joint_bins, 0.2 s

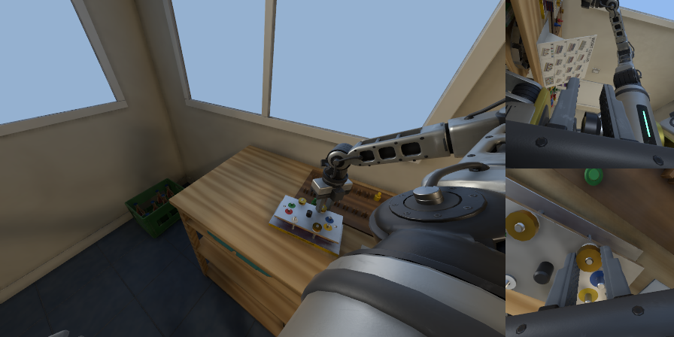R joints 50 108 -84 113 -91 57 -144, 236 -505 866, -1 0 -100, -49 -87 0, 25. L joints 103 52 -147 108 -159 -66 126, 302 102 1001, -32 -95 0, -1 0 100, 25. Torso joints 433. Base. Camera 105 -58 1321, 60 -54 -59, -67 -75 0

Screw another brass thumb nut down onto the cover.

130 128 127 128 128 128 213 0 128 128 128 128 128 128 128 57 128 128 128 128
